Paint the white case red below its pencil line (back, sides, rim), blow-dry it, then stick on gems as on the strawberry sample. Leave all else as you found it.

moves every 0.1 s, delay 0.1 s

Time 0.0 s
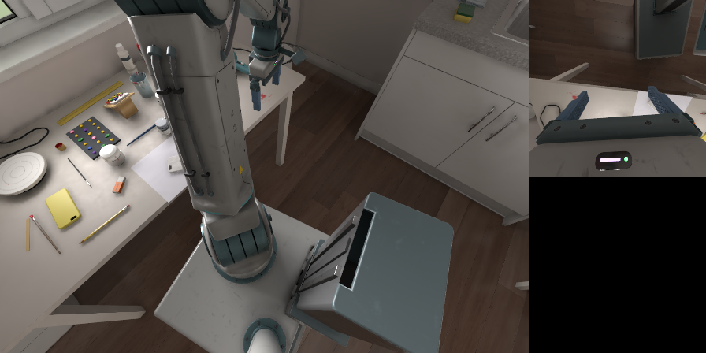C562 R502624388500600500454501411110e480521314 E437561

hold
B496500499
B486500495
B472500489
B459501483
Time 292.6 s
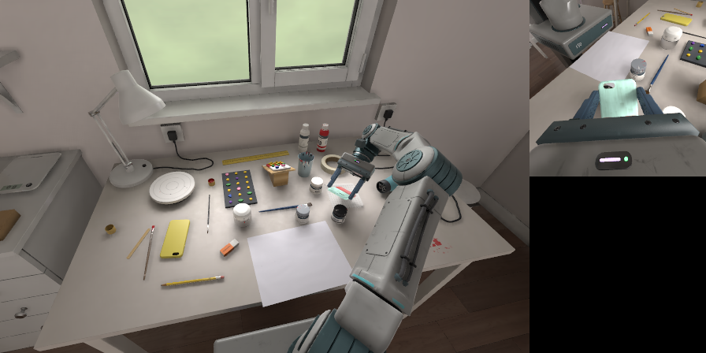C543 R563645389443556440428500569069e583583342 E489542

R500500500
hold
hold
hold
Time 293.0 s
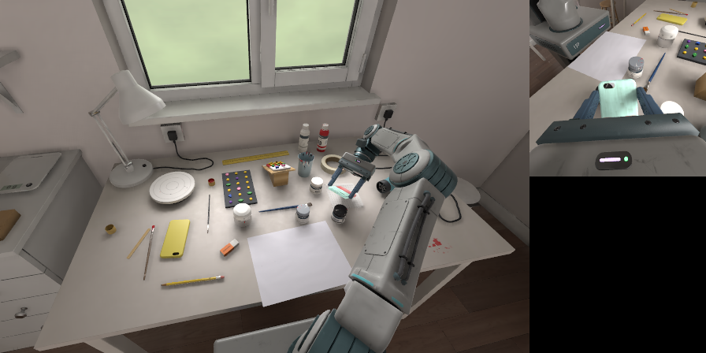C543 R564645390442556441429500570069e583585343 E489542

hold
hold
R500500500500501500500
hold
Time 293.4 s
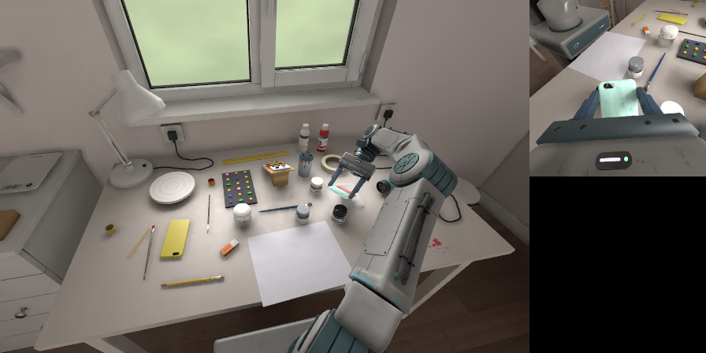C543 R564645390442556441429500570069e583585343 E489542

hold
R499500500500501500500
hold
R500500499500501500500
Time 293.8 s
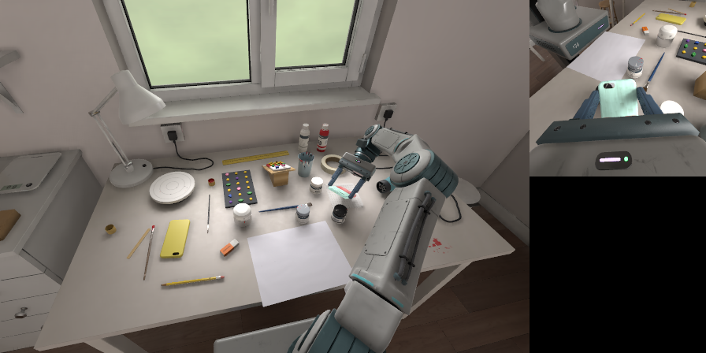C543 R563645390441556442430500571069e584584342 E489542

R500500499500502500500
hold
R500499500500502500500
R500500500
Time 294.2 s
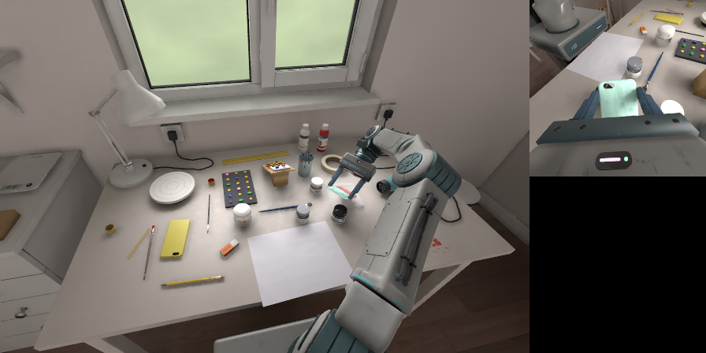C543 R563645390440556443431500573069e584584342 E489542

R500500499500502500500
R499500499500502500500
R499499499500502500500
R500500500500502500500
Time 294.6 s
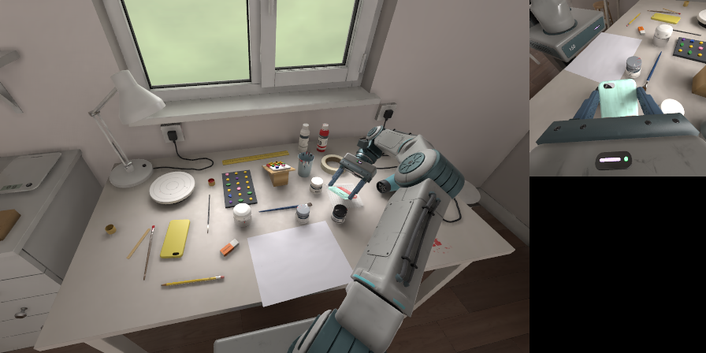C543 R563645390438556445433500575069e585583341 E489542

R500500500500503500500
R500500499500503500500
R500499499501503500500
R500500499500503500500
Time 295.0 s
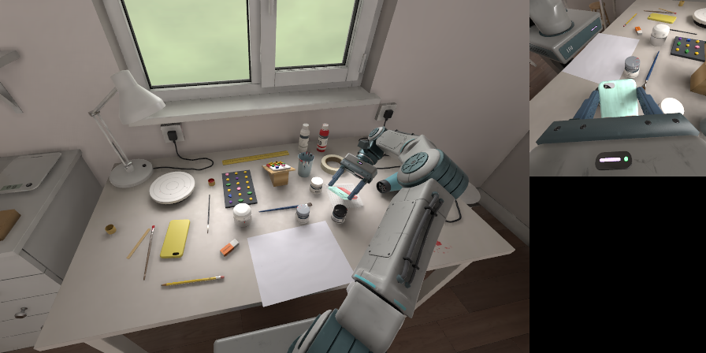C543 R563645390436556447436500577069e586582339 E489542

R500500499500503500500
R500500500500503500500e505500495
R500500500500503500500
R500500499500503500500
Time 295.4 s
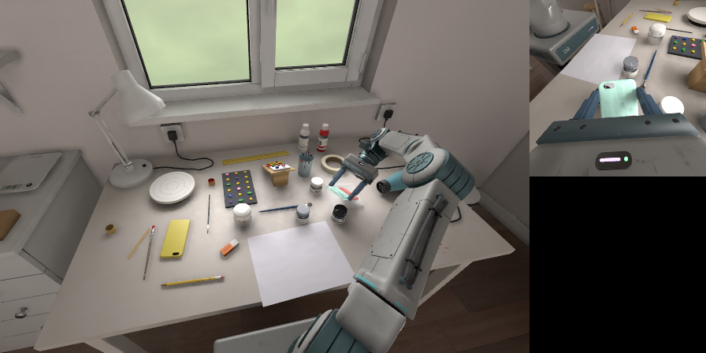C543 R563645389434556450439500579069e587581338 E489542

R499500499500503500500
R499499499500504500500
R500500499500504500500
R500499499500504500500
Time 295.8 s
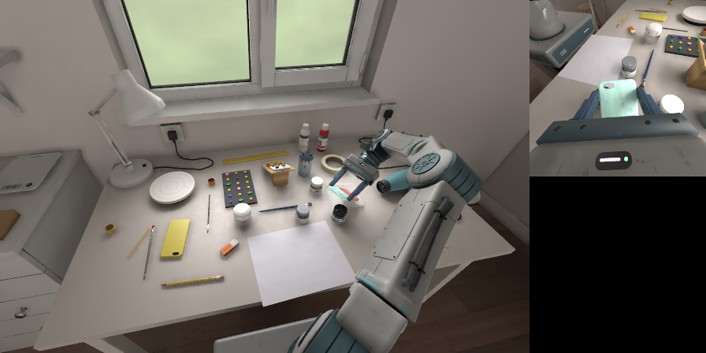C543 R563645389431556453444500583069e589580336 E489542

R500500500500504500500
R500500500500504500500
R500500499500504500500
R500500499500504500500
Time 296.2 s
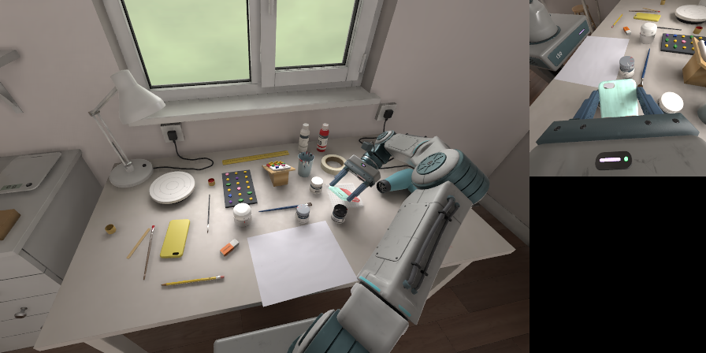C543 R563645389429556457448500585069e590579334 E489542

R500500499500504500500
R500500499500504500500
R500499500500504500500
R500499500500504500500
